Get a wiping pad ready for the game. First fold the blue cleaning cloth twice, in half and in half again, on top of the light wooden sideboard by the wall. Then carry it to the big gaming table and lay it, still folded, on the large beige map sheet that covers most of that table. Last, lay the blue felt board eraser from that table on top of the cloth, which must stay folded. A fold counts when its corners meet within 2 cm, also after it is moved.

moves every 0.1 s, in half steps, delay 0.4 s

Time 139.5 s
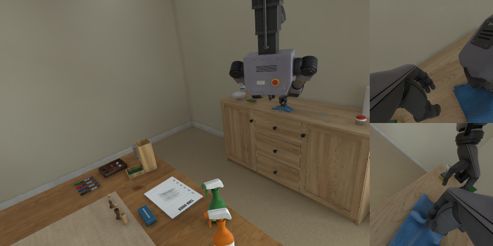C523 R697707771497600503436496577000t515538625i521549625m505547625r488542557l472539552e683646681 L680695798503600500430502429035t515478624i523429625m505428625r489460566l473462559e624649710

R498456504528500524500 L411458464505488492500
R515480483524500522500 L413460465503488492500
R534510459521500518500 L413460465502488494500
R547536444515500513500 L414458467502488494500
R551548440509500509500 L411458464502488494500
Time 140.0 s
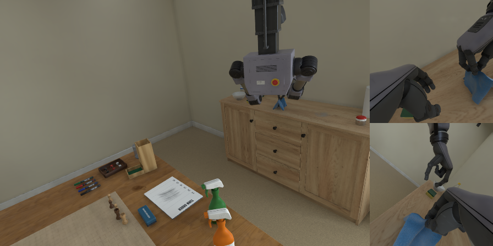C523 R692690776480595525440468573000t514537625i521549625m505547624r488543556l472540551e683650677 L660679792508600503436508424035t515478624i523428625m505428625r489460566l473462559e615659702

R545546444 L415462465502488494500
R544546447 L418462469504490494500
R542548449 L426466472502490494500
R542546449 L446474479502492494500
R540542451 L465482487
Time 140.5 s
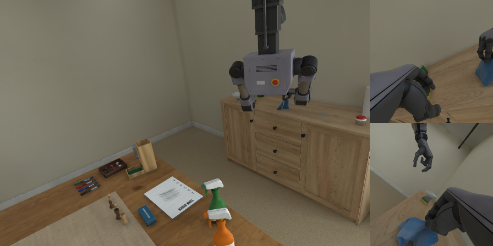C523 R700693766467586540445448566000t514537625i521549625m505547624r488543556l472540551e692659664 L637668783514599508446515417035t515478624i523428625m505428625r489460566l473462559e598668695

R540540455 L483492493
R538536459 L494498498
R533532463
R527526466
R516516479
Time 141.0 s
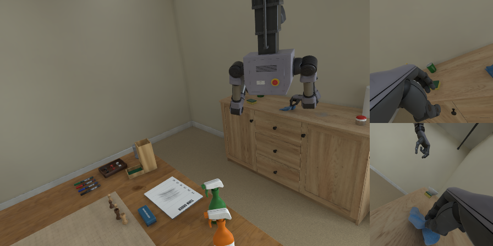C523 R712705752466585540446448566000t514537625i521549625m505547624r488543556l472540551e701663653 L621659776518597513453520414035t515478624i523428625m505428625r489460566l473462559e575670694

hold
hold
hold
hold
hold
